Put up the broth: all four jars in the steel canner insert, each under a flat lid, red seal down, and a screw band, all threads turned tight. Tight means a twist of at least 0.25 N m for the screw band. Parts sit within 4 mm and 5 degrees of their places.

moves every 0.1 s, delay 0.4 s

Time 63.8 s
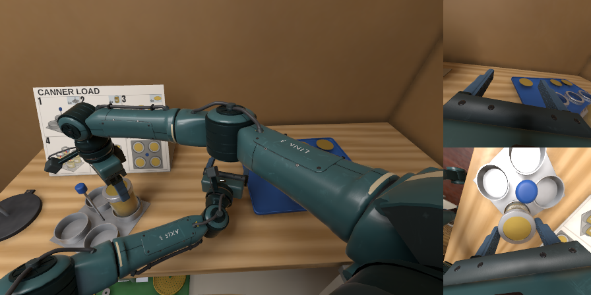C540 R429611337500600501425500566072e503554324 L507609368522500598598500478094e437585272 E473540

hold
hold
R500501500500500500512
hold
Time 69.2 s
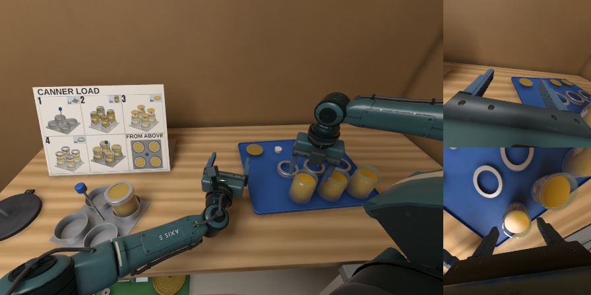C540 R559613352500600500593500464080e614542302 L507609368522500598598500478094e437585272 E473540

hold
R500500499500500500460
R500500499500500500460
R500500500500500500460
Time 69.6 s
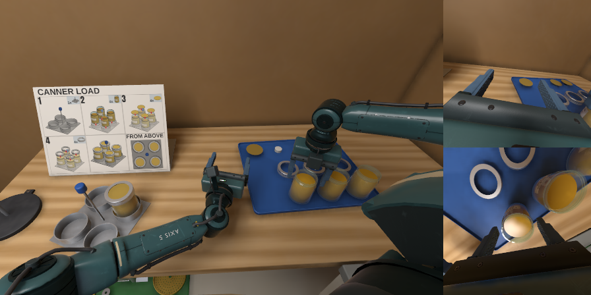C540 R559616352500600500593500464080e614543303 L507608368522500598598500478094e437585272 E473540

R500500500500500500460
R500500500500500500490
R500500500500500500490
R500500500500500500490
hold
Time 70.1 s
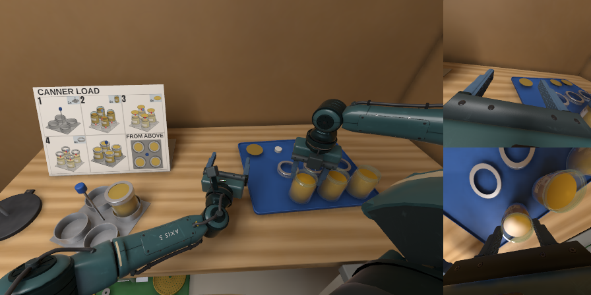C540 R559616352500600500593500464061e614542303 L507608368522500598598500478094e437585272 E473540

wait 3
R500484501500499500500
R499467501500496501500
R495454502500489501500
R489451502500482500500
R476456505500476500500
R464464506499473501500e482500528
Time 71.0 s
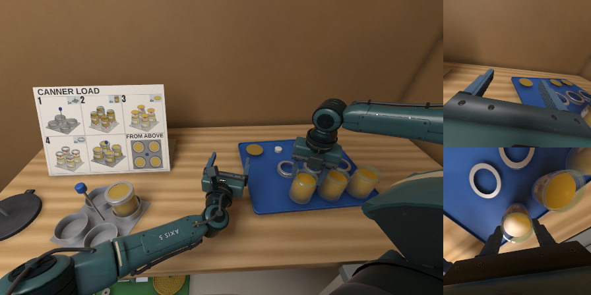C540 R559611352500600500594500465061e615542301 L507609368522500598598500478094e437585272 E473540

R456471508499471501500e475498533 Le501498500
R452476509500469501500e471498536
R451480508500468501500e467498535
R451481508500468501500e463497533
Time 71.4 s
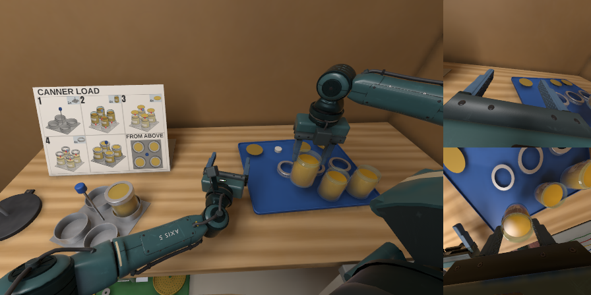C540 R553593353500600500600500493061e611541308 L507609368522500598598500478094e437585272 E473540

R451481508500469501500e462495529
R450482508501470501500e459495528
R450485508501472501500e457495525
R452492508500474501500e458496521
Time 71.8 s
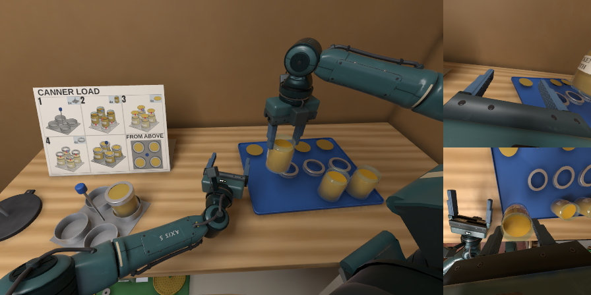C540 R533584356500600499593500538061e597541322 L507609368522500598598500478094e437585272 E473540

R463511506500478500500e468501514
R477530504500483500500
R491539501500491500500
R499538500
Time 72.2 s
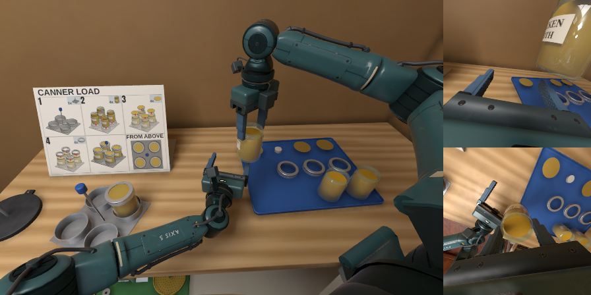C540 R512577359500600500568500573061e579539333 L507609368522500598598500478094e437585272 E473540

R501532499
R501524499
R501517499
R501512500
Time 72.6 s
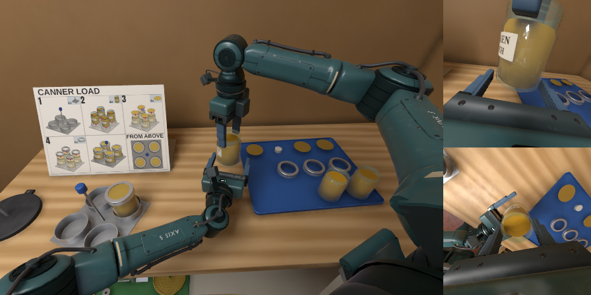C540 R503589361500600499551500586061e574544335 L507609368522500598598500478094e437585272 E473540

hold
R500501500
hold
hold
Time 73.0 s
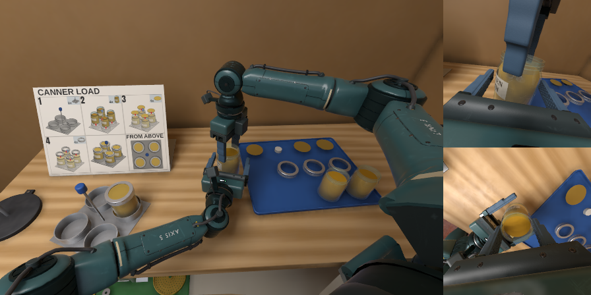C540 R503599360500600499552501586061e574547334 L507609368522500598598500478094e437585272 E473540

L500500500500500500460
L500500500500500500460
L500500499500500500460
L501500499500500500460
L500500500500500500460
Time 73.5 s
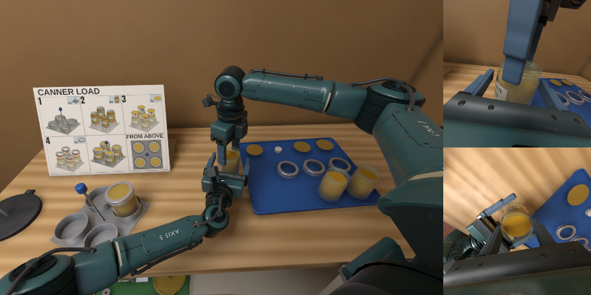C540 R503600361500600499552501586061e574548334 L507609368522500598598500478094e437585272 E473540

L501500500500500500460
L501500500500500500490
L501500499500500500490
L501500499500500500490
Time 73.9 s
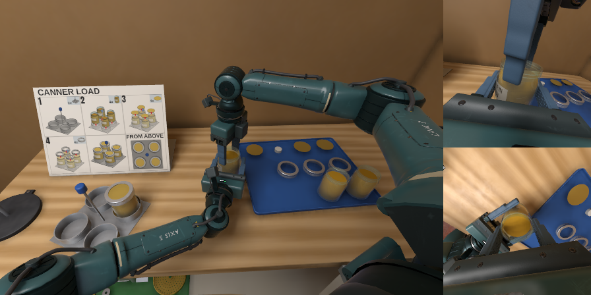C540 R504600361500600499552501586061e574548334 L506609368522500598598500478067e437585272 E473540

hold
hold
hold
hold
R499499500500500501517
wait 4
L500498500500500500500
hold
hold
